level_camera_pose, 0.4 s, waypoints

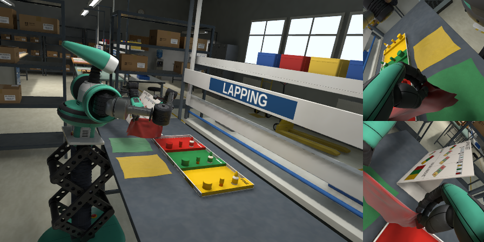R -101 470 1648, 0 100 -1, -52 1 85, 0, tips 15 41 123, 24 53 125, 6 52 124, -10 43 56, -22 42 51. L -258 465 1561, 0 100 0, -50 0 86, 0, tips 18 -53 119, 24 -65 125, 5 -59 123, -10 -43 56, -22 -41 51. Base. Camera 1491, 3 27 96, 99 -11 0
R475618662500600499448501585000t500500500i500500500m500500500r500500500l500500500 L435616640500600500450500586000t500500500i500500500m500500500r500500500l500500500 B500500500

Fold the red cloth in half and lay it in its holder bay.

R475617662500600499448500585000t502513495i498493497m500494497 Lt501485492i498517494m501508496
